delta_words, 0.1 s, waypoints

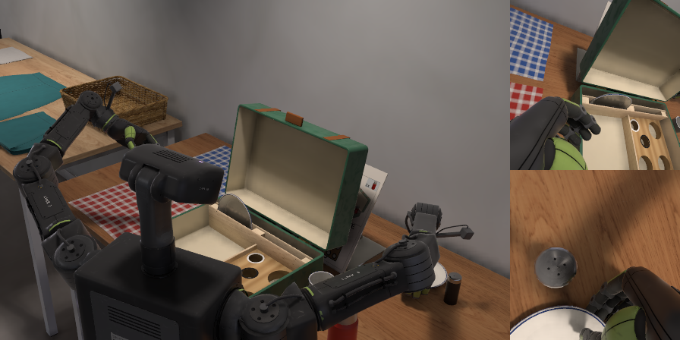R 444 999 1286, 12 82 56, -17 57 -81, 14, tips 15 33 125, 21 61 126, 4 62 125, -13 63 122, -28 64 109. L -290 746 1520, 49 47 -74, -63 -40 -67, 50, tips 15 -14 124, 21 -79 126, 4 -80 125, -12 -80 122, -27 -82 109. Base. Camera 1021, 0 46 89, 100 -1 0

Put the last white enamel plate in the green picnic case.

R down 1 ccw 1 close 5t500503500i500497500m500498500r500497499l500497500 L right 0 open 1t500500500i500500500m500499500r500500500l500499499 B499500500
